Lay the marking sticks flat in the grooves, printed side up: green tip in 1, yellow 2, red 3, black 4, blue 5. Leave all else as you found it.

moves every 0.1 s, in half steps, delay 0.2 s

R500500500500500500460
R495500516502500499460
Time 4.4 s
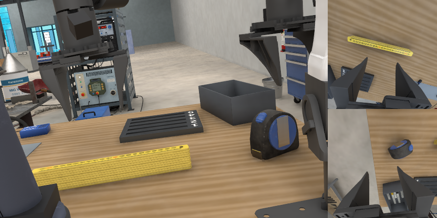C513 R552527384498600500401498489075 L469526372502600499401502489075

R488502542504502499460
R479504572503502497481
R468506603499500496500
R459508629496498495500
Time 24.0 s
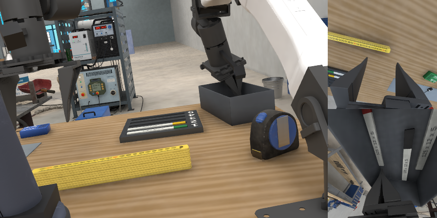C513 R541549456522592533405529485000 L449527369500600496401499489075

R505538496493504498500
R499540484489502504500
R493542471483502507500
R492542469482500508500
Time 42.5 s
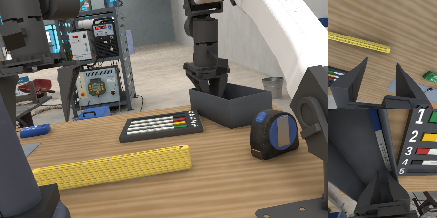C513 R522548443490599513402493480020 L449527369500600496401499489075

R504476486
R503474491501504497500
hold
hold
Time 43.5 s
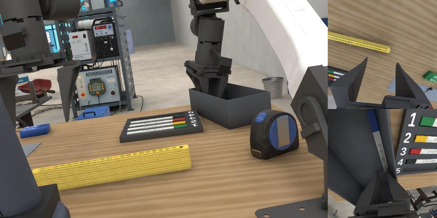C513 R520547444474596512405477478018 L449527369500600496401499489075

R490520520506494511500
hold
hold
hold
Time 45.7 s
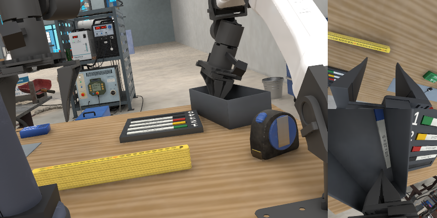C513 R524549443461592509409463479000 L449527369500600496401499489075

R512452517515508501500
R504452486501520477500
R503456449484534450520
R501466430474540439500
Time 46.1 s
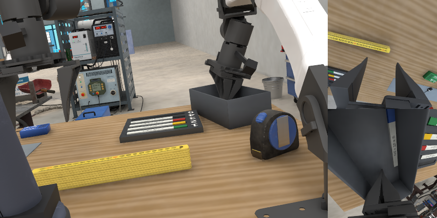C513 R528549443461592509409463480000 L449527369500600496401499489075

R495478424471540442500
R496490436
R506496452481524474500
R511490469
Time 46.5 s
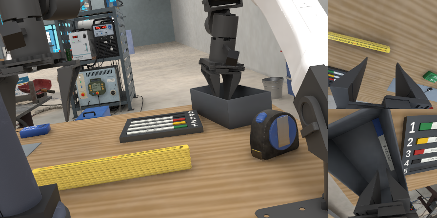C513 R525547436484599504401484496020 L449527369500600496401499489075

R507482483497510490500
R506482487498506494500
hold
hold
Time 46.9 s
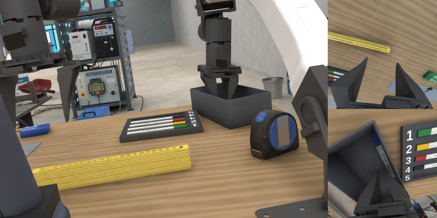C513 R526548433488599500401488502020 L449527369500600496401499489075

R488454527519490513500
R471432560537478530500
R454434580548466545500
R444444594557460553480
R455460590557464547500
R469476575549472535500
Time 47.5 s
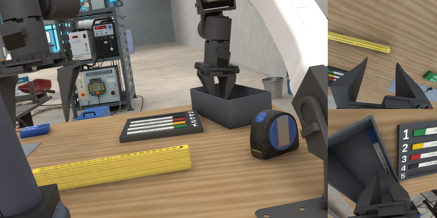C513 R523546436479598505402479494020 L449527369500600496401499489075

R486484547535482523500
R495486523521490512500
R500480515
hold
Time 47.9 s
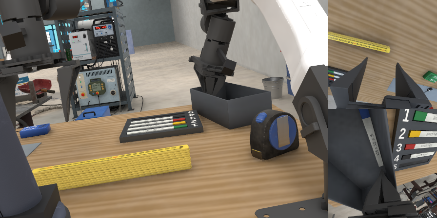C513 R519547444463591516408467479000 L449527369500600496401499489075

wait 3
R490506501503494503500
R479534494499490503500
R479540492497490503500
R480540492
R483536493
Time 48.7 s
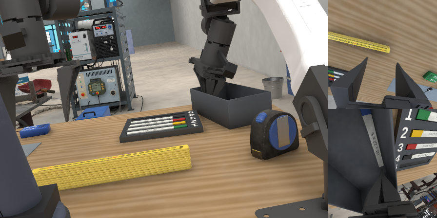C513 R518548445462591517408466478000 L449527369500600496401499489075

hold
hold
R485532492496492506500
R484534488494492508500
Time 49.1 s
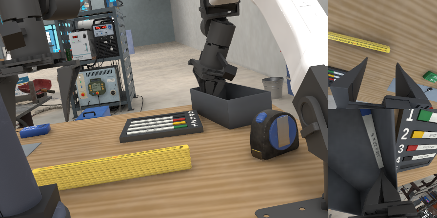C513 R517549444462591516409467477000 L449527369500600496401499489075

hold
R484534488
R486534490494494506500
hold
R491530490493496504500
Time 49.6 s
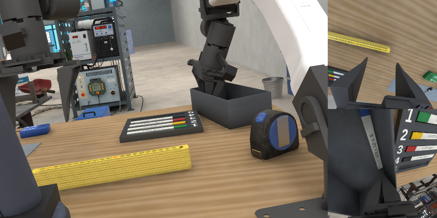C513 R517549444461591515409465476000 L449527369500600496401499489075

R510522480487502498500
R526514469483508493500
R528510468482504495500
R523508467485500500500
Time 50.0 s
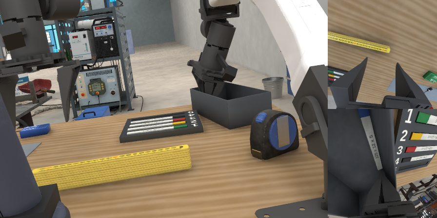C513 R517549444461591515409465477000 L449527369500600496401499489075

R529508472486498502500
R535508478
R542508480492496502500
R546506481
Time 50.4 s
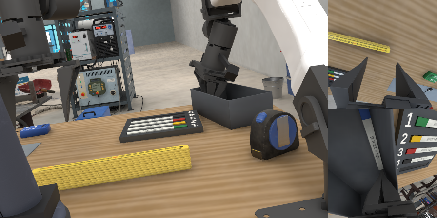C513 R519549442461591513409464478000 L449527369500600496401499489075

R546506481493496504500
R545502483495498504500
R534476502506502504500
R520450510512508498500
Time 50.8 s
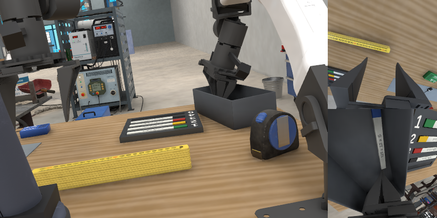C513 R525549442461591513409464478000 L449527369500600496401499489075

R512444486496522476500
R508446451478536452520
R506474427462542441500
R494506416452540442500
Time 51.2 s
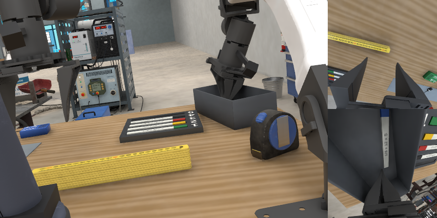C513 R528548443463592515408466482000 L449527369500600496401499489075

R494518435461530458500
R500518460
R507518483485516486500
hold
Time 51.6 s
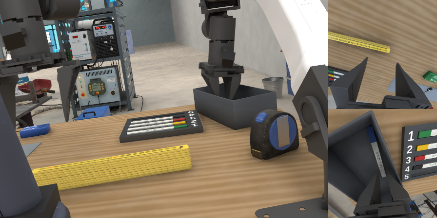C513 R526548433486599502401486499020 L449527369500600496401499489075

hold
hold
hold
R501532504499488503500
R496548508502476508500
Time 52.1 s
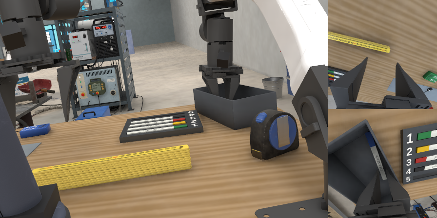C513 R526548432488599500401488503020 L449527369500600496401499489075

R496552508502474508500
R496550506502478508500
hold
hold
R495536497497494505480
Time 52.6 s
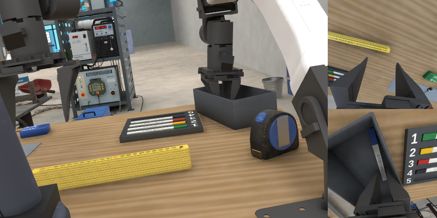C513 R527550433487599501401487495020 L449527369500600496401499489075

R496532495495498504500
R496532493
hold
hold
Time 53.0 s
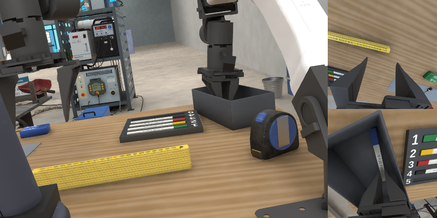C513 R527550433486599501401486494011 L449527369500600496401499489075

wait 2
R504510494490500503500
R513482500
R518422517506498504500
R518362536527494504500
R510338549547480497500
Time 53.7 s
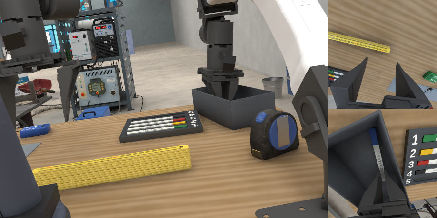C513 R527549433486599500401486494011 L449527369500600496401499489075

R490340554561460487500
R451362545563430474500
R413398543558402458500
R369452544549380449500
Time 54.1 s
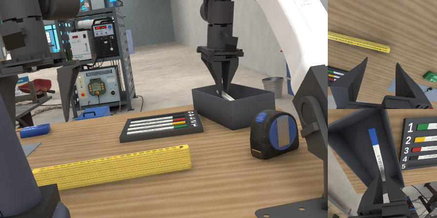C513 R528536439486598513402487488011 L449527369500600496401499489075

R346498545539368444500
R344512546536366442500
R354520549534368443500
R363552546529376445500
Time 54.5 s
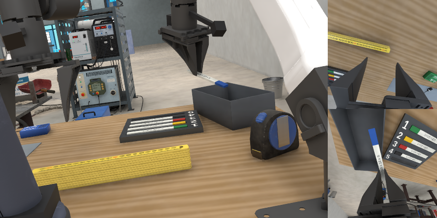C513 R507526441491595530423512437011 L449527369500600496401499489075

R372580539519386448500
R404602535507412458500
R440610530500440468500
R473588528500466479500
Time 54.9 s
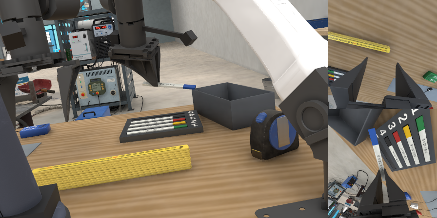C513 R486532442492593535474532409011 L449527369500600496401499489075

R493554525503484489500
hold
R498510521507496496500
R502510518505498496500
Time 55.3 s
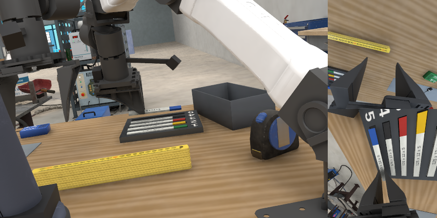C513 R480545443495595530494530405011 L449527369500600496401499489075

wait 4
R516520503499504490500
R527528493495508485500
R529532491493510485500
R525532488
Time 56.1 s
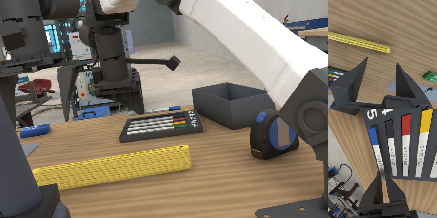C513 R480545443495595531494531405011 L449527369500600496401499489075

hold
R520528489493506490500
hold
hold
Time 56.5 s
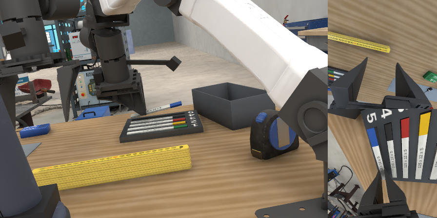C513 R481545443497595531493530405010 L449527369500600496401499489075

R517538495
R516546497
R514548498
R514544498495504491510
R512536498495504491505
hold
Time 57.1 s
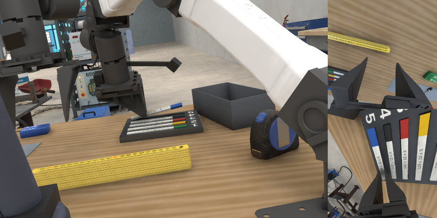C513 R482547443498596530493529405011 L449527369500600496401499489075

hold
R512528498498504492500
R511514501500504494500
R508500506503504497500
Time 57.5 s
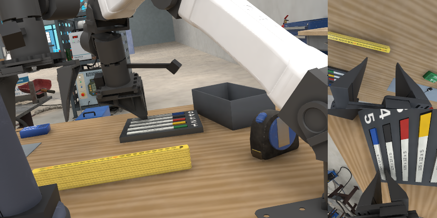C513 R482548443498596529493529405015 L449527369500600496401499489075

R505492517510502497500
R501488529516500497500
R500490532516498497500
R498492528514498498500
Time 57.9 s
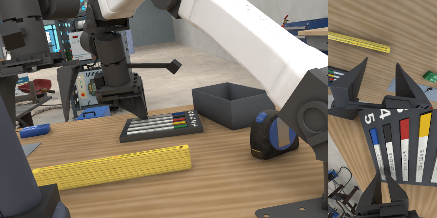C513 R482547443499595530493530405015 L449527369500600496401499489075

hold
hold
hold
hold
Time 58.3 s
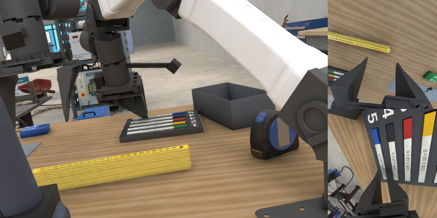C513 R482547444499595532494532405016 L449527369500600496401499489075

R503462501506500500500
R504430486504504499500
R510398472502504499500
R519370460502504499540
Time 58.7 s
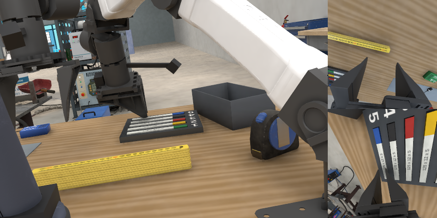C513 R481547444499594533494533406015 L449527369500600496401499489075

R527360447504504499540
R532362435504504499540
R528378436509502501535
R525408441509502503500
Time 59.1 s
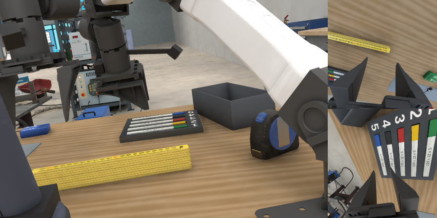C513 R484534440499595532493532406057 L449527369500600496401499489075

R522444451
R515468468
hold
hold
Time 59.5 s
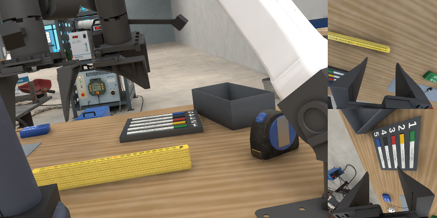C513 R487524433498594534493534406075 L449527369500600496401499489075

hold
hold
hold
hold
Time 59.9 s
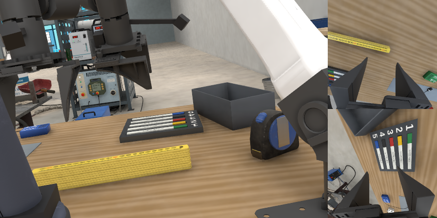C513 R487524432498594533493533406075 L449527369500600496401499489075

hold
hold
hold
hold
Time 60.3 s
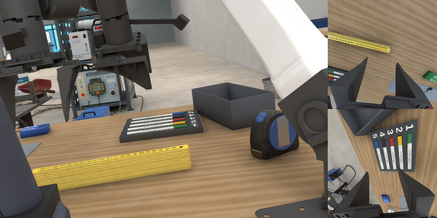C513 R487524432498594533493533406075 L449527369500600496401499489075

hold
hold
hold
hold
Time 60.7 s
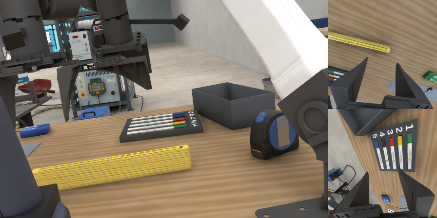C513 R487524432498594533493533406075 L449527369500600496401499489075

done
